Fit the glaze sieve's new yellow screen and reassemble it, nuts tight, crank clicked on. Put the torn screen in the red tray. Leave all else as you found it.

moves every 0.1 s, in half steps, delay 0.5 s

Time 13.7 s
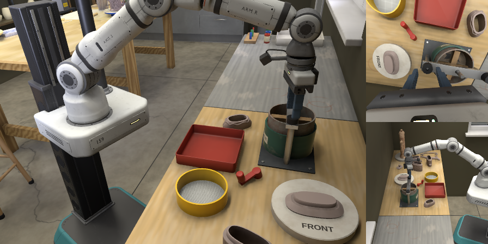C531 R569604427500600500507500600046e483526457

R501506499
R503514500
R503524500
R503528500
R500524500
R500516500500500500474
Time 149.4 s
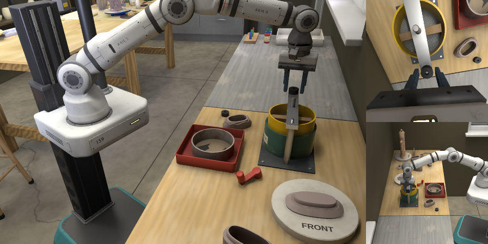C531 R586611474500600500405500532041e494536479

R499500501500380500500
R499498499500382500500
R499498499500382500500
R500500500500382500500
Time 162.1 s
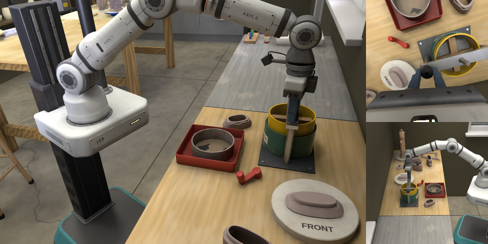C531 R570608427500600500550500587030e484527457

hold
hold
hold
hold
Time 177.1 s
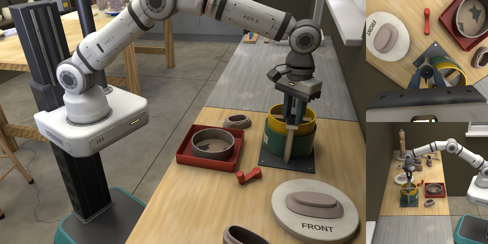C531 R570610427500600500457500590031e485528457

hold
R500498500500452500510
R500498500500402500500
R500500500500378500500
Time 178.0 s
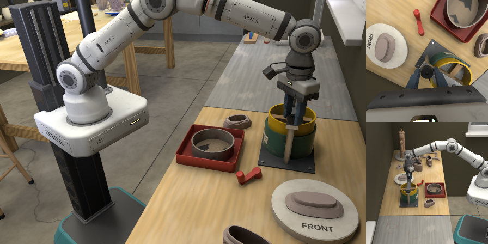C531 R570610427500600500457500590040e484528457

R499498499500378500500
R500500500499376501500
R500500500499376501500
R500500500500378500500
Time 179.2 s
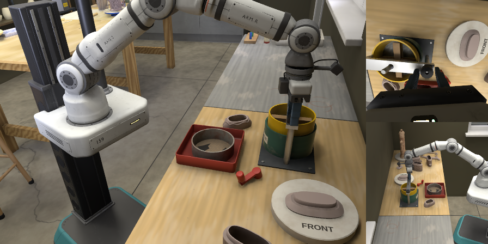C531 R570610428500600500497500400041e484528457

R499500501499378501500
R500498500499378501500
R500498500500376500500
R500500500500376500500
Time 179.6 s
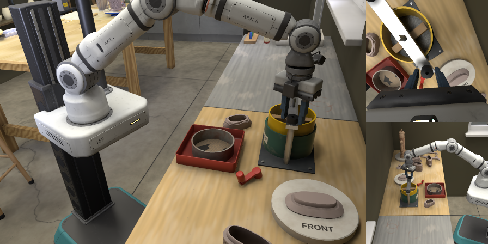C531 R570610427500600500575500434041e484528457

R499500501500378500500
R500500500500386500483
R500498500500426500500
R499500499500480500500
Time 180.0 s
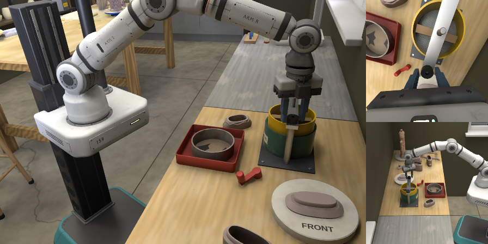C531 R570610427500600500599500516041e485528457

R499498499500544500500
R499500499500594500500
R499500499500618500500
R499500499500624500500
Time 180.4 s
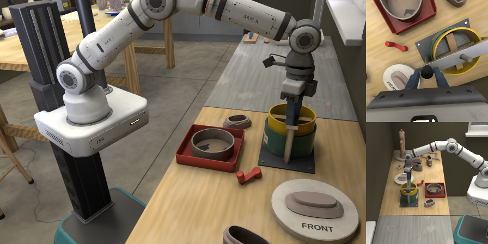C531 R570610427500600500555500584034e485528457

R499500499500624500500
R499500499500624500500
R499500499499624499500
R499500499499624499500
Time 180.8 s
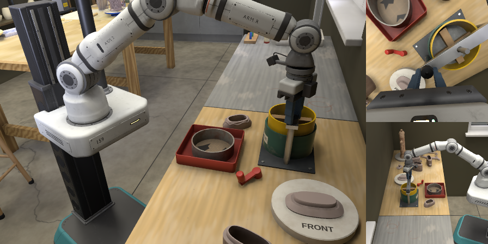C531 R570610427500600500582500557031e485528457

R499500499500624497500
R499500499500624497500
R499500499500624500500
R497500500500624500500
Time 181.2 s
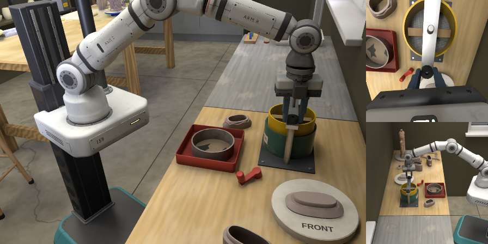C531 R570610427500600500596500472031e485528457

R497500500500624500500
R497500500500624500500
R497500500500622500500
R497500500501622499500
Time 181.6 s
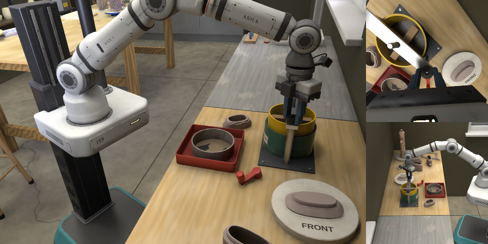C531 R570610427500600500539500408031e485528457

R499500501501624499500
R499500501501624499500
R499500501501622499500
R499500501501622499500
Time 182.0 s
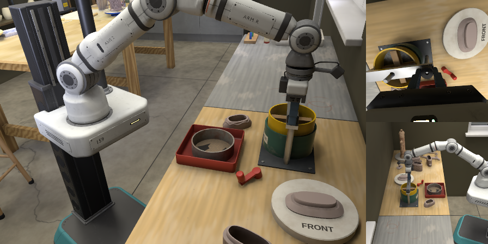C531 R570610427500600500453500412031e485528457

R500500500501624499500
R500500500500624497500
R500500500500624497500
R500500500500622497500
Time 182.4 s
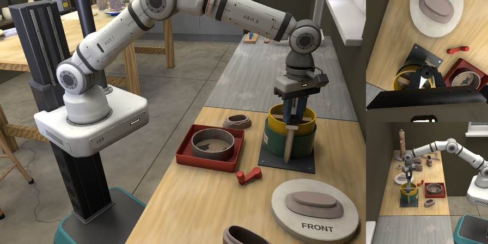C531 R570610427500600500402500480031e485528457

R500500500499622499500
R499500499500616500500
R499500499500574500500
R499500499499530499500
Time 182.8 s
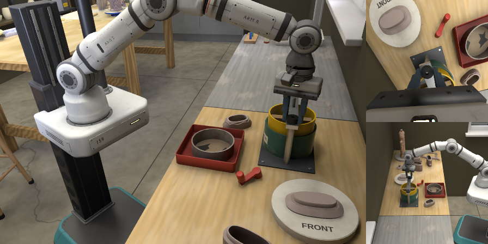C531 R570610427500600500423500564031e485528457

hold
R497500500500500500500
hold
hold
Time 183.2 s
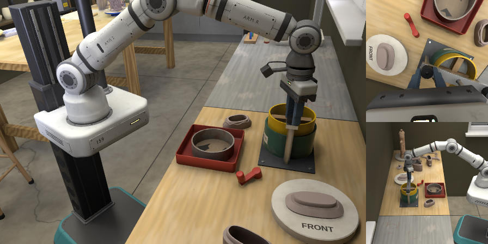C531 R570611427500600500495500600031e485528457

R499500499500452500510
R499500499499404501500
R499500499499380501500
R500498503500378500500
R500498503500380500500
R500498500500382500500
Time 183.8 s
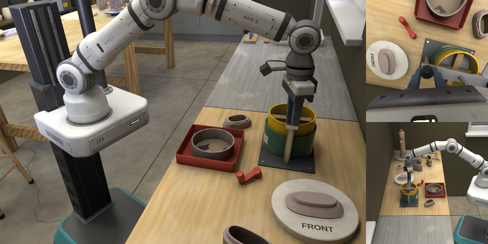C531 R570611427500600500501500600031e484528457

R500500500500382500500
R500500500500380500500
R500500500499380501500
R500500500499382501500
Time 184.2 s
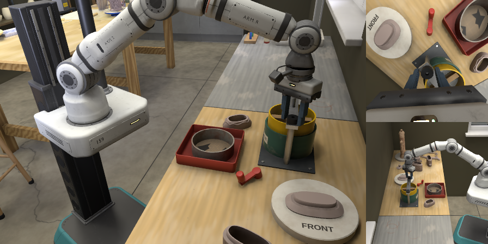C531 R570611427500600500432500573041e485528457

R500500500500382500500
R499498501500382500500
R499498501500380500500
R500500500499380501500
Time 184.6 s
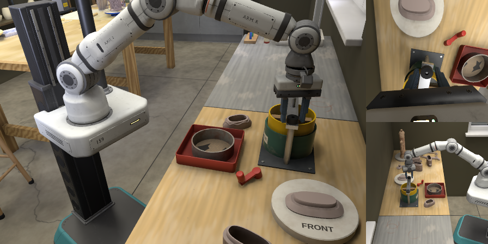C531 R570611427500600500400500496041e484528457

R500500500499382501500
R500500500500382500500
R500498500500380500500
R499500499499380501500
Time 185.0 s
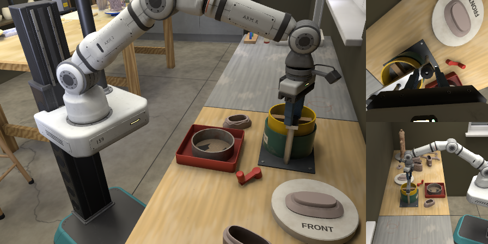C531 R570610427500600500437500422041e484528457

R500500500499382501500
R499500501500382500500
R500498500500382500500
R500498500500388500479
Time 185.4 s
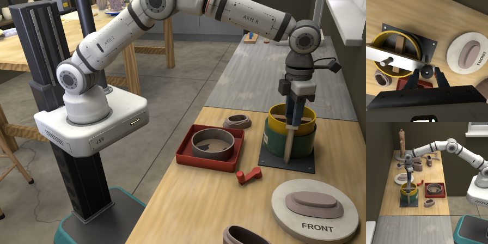C531 R570611428500600500518500402041e485528457

R500500500500428500500
hold
hold
R499498501500500500500
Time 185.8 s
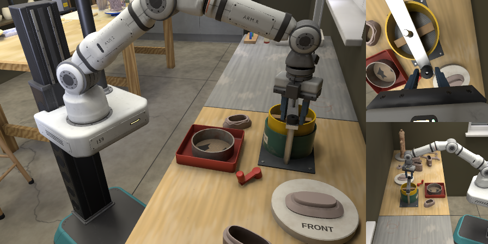C531 R570611427500600500586500449041e485528457

hold
hold
hold
hold
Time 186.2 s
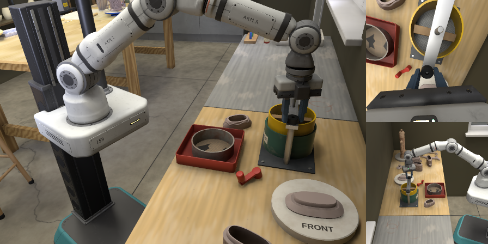C531 R570611427500600500600500500031e485528457

R499498501500546500500
R499498501500594500500
R499498501500614500500
R499498501500614500500
R499498501500616500500
R500498500500616500500
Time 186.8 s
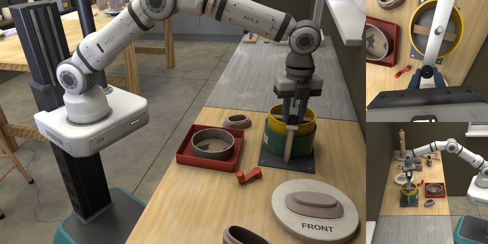C531 R570611427500600500600500497030e485528457

R500498500500616500500
R500498500501616499500
R500498500501616499500
R500498500500616497500
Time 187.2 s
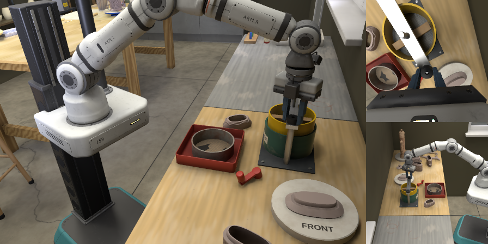C531 R570611427500600500567500426030e485528457

R500498500500616497500
R500500500500616497500
R500500500501616499500
R499500499500612497500
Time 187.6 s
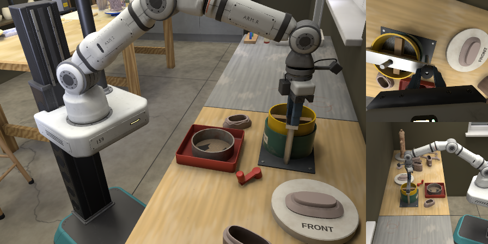C531 R570611427500600500490500401030e485528457

R499498499500594497500
R499498499501574499500
R499498499500564497500
R499498499500564497500
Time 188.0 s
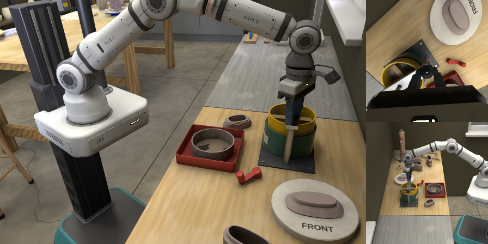C531 R570611427500600500420500441030e485528457

R499498499499564499500
R499498499500562500500
R500500500500498500500
hold
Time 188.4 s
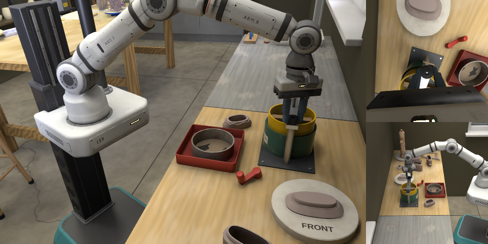C531 R570611428500600500400500500030e485528457

hold
hold
hold
R500498500500494500514
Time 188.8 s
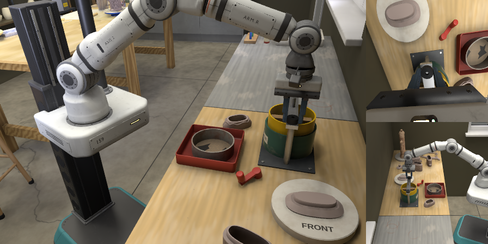C531 R570611427500600500407500538030e485528457

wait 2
R499500501
hold
R500490500
R500478500
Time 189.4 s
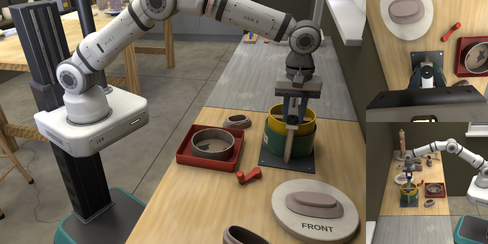C531 R570611427500600500404500528032e485528457

R496462498501504499500
R489450497503508497497
R475456490507518496500
R460480482513530496500
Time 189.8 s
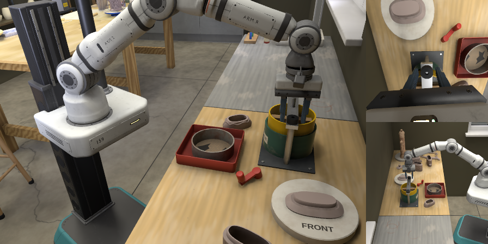C531 R570611428500600500403500526044e485528457

R445506472517548492500
R428524465520562490500
R417542459521568484500
R416560457521570481500
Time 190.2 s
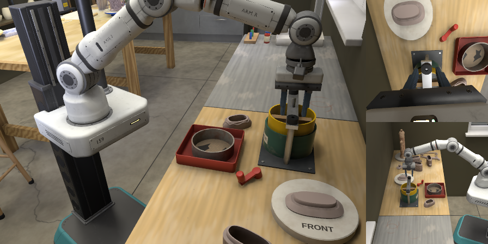C531 R569604427501600501404501528044e483525457

R431580462517560482500
R451594472509544486500
R471598483506526492500
R484590491502514496500
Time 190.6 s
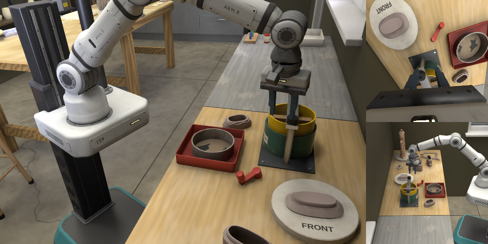C531 R558604422508599511418500557041e473517453

R493570495500506497500
R497546500
R500522500500500500500
R500508500
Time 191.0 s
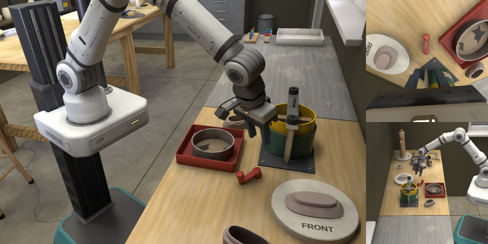C531 R544619414526595515449500586041e463511447

hold
hold
hold
hold
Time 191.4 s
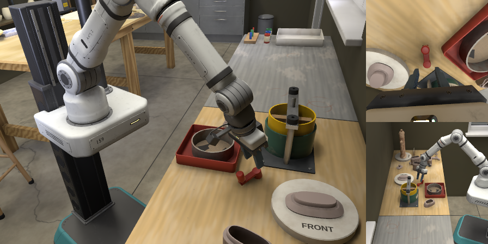C531 R542634413529595514455500589041e467516443

hold
R503506503
R505516503
R511532506
R512544508
R512546508
R511538506
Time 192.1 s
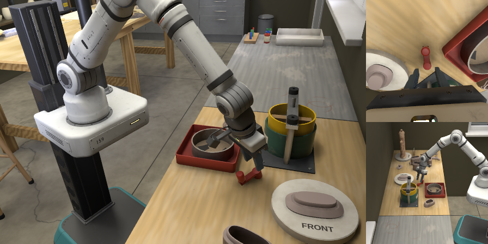C531 R542635413529595514455500589041e467517443

R508526503
R505516503500500500460
R501508501
hold
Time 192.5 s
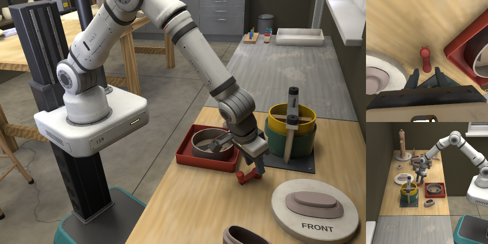C531 R544641414529595514455500589041e471520442

hold
R500498500
hold
hold
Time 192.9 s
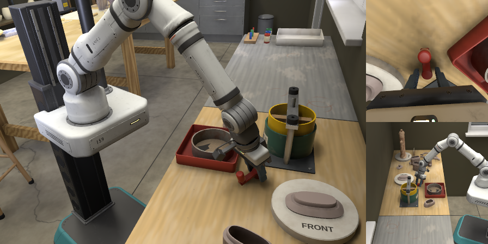C531 R545648415529595514455500589041e474524441

hold
hold
R500488500
R500474500
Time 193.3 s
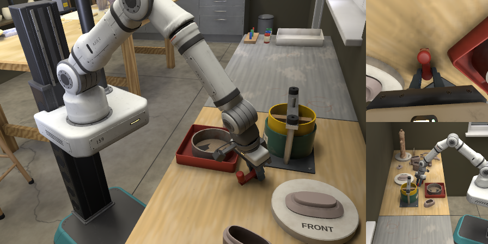C531 R545648415529595514455500589025e474525441

R499450501
R499428501
R500402500
R501386501500498500500
R508380512498492504500
R519384524497486505500
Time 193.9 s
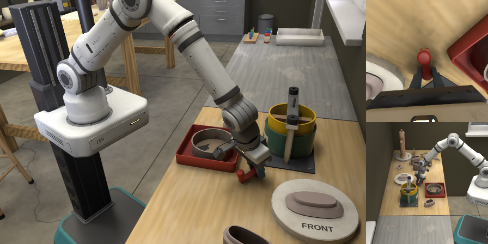C531 R546645415529595514455500589025e473523442

R536400543495476510500
R551420559492466512500
R565446573488454516500
R573464582485448516500
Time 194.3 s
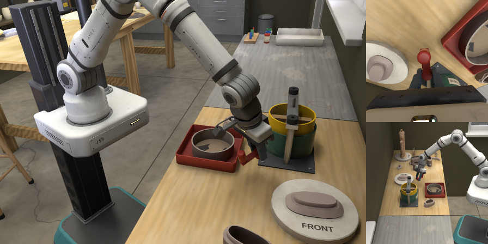C531 R546627415529595514455500589025e466514446

R576474585484448515500
R575478583484450512500
R567482572484454509500
R555486558487462506500
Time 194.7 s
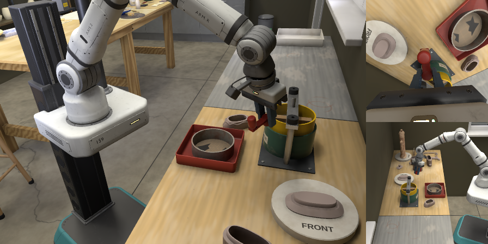C531 R552605423520597515440500580025e465510453

R540500542490472504500
R527512527494482503500
R515522514496490501500
R505522506
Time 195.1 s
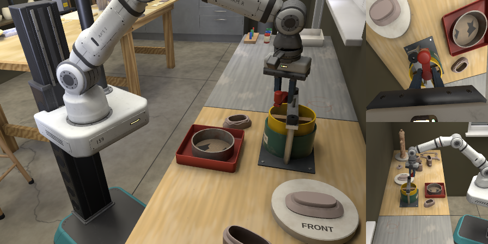C531 R568599440505600508415500553025e478518462

R499514501
hold
hold
R500500500
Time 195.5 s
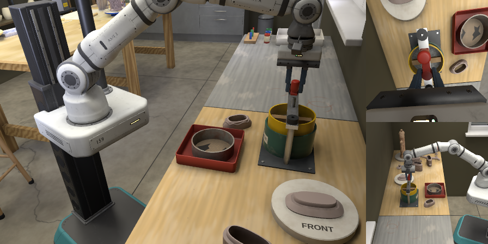C531 R577599450500600501406500533025e487527467

hold
hold
hold
hold
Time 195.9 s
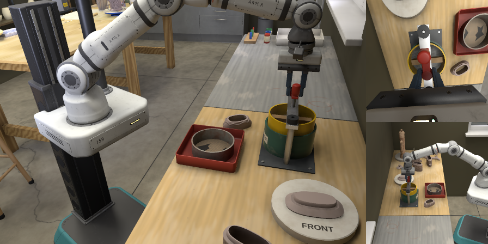C531 R578602451500600500405500532025e487528468

R500500500
R500504500
R500508500
R500512500
R500512500
R500512500
R500510500
R499510501
R499510501
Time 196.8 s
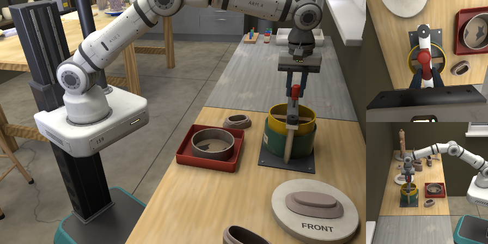C531 R578603450500600500405500532025e488528468

R500510500
R500508500
R500504500
R500500500
